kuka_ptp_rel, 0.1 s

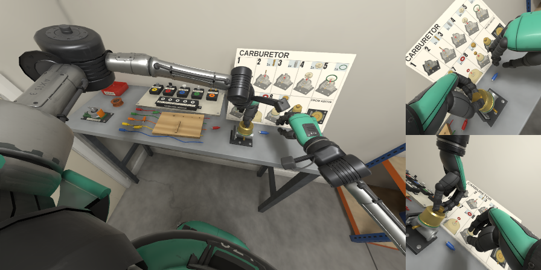R joints 15 44 -31 124 3 -32 40, 522 -95 106, 61 27 -75, 67 32 67, 8, tips 15 35 124, 21 58 125, 4 58 125, -12 59 122, -28 61 110. L joints 103 34 -105 109 56 -62 72, 511 24 104, 1 0 -100, -97 24 -1, 12, tips 28 -33 123, 24 -65 125, 5 -56 122, -10 -41 57, -21 -41 52. Torso joints 278. Base. Head 21 45. Camera 113 31 468, 59 26 -77, 36 -93 -3

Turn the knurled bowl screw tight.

R: PTP_REL {A1 0.01, A2 -0.01, A3 -0.01, A4 -0.06, A5 0.01, A6 0.03, A7 -0.01}
R: GRIP(8.0)
L: PTP_REL {A1 0.18, A2 0.24, A3 -0.13, A4 -0.15, A5 0.86, A6 0.86, A7 -1.78}
L: GRIP(0.3)
L: SET_thumb({thumb_x -2.5, thumb_y 2.0, thumb_z 1.5})
L: SET_middle({middle_x -0.3, middle_y -2.1, middle_z 1.4})
